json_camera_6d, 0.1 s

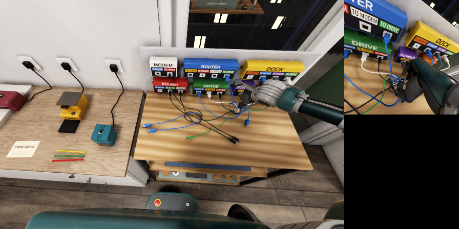R 328 -58 675, -12 48 87, 45 -75 48, 10, tips 18 29 106, 17 65 107, 6 43 74, -10 40 66, -21 39 59. Base. Head 3 57. Camera 664, 0 -54 -84
{"arm": {"position": [0.328, -0.058, 0.675], "rotation": [-0.885, -0.447, 0.128, 0.449, -0.752, 0.483], "gripper": 0.010, "thumb": [0.018, 0.029, 0.106], "index": [0.017, 0.065, 0.107], "middle": [0.006, 0.043, 0.074], "ring": [-0.010, 0.040, 0.066], "little": [-0.021, 0.039, 0.059]}, "base": [0.000, 0.000, 0.000], "head": [0.050, 1.001]}

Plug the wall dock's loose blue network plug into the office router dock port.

{"arm": {"position": [0.328, -0.054, 0.680], "rotation": [-0.853, -0.488, 0.185, 0.514, -0.724, 0.460], "gripper": 0.010, "thumb": [0.018, 0.029, 0.106], "index": [0.018, 0.066, 0.107], "middle": [0.006, 0.043, 0.074], "ring": [-0.010, 0.040, 0.066], "little": [-0.021, 0.039, 0.059]}, "base": [0.000, 0.000, 0.000], "head": [0.048, 1.000]}
